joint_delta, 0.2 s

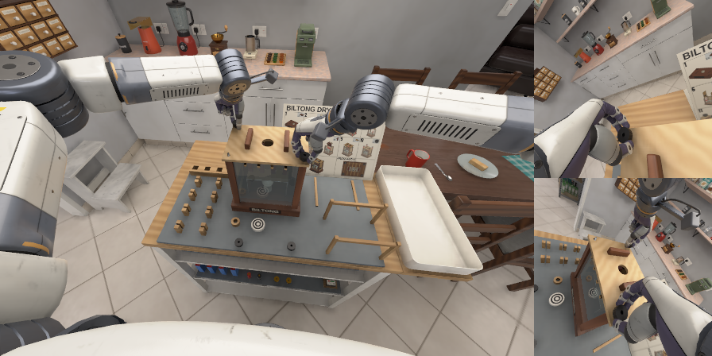R joints 100 40 -99 109 79 -52 29, 539 -53 312, 0 -1 -100, 70 71 0, 19, tips 15 30 124, 24 64 125, 6 64 125, -9 40 59, -21 40 53. L joints 102 30 -105 85 64 -77 85, 674 165 312, -1 0 -100, -90 -43 0, 19, tips 16 -30 124, 23 -63 125, 6 -64 125, -10 -40 60, -21 -39 54. Torso joints 864. Base. Head 6 50. Camera 127 8 692, 64 7 -76, 11 -99 0

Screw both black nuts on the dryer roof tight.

R526457477542354379861485t502519494i498490497m500491496r499501499l500501499 L491566516525538650248485t500473490i498514496m500513495r500499497l500499498 B500500500
